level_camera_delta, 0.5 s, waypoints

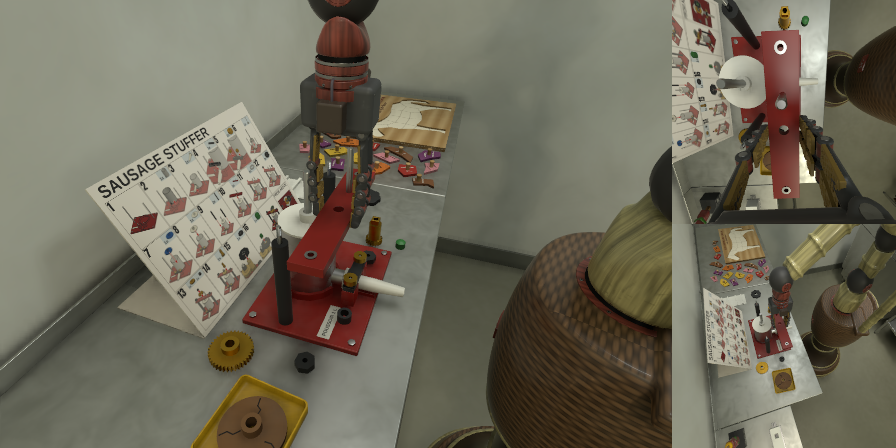R 10 312 486, 0 100 -1, 95 -1 -30, 47. Camera 560, 1 58 81, 100 -2 0

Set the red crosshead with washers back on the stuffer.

R453449583501500500489
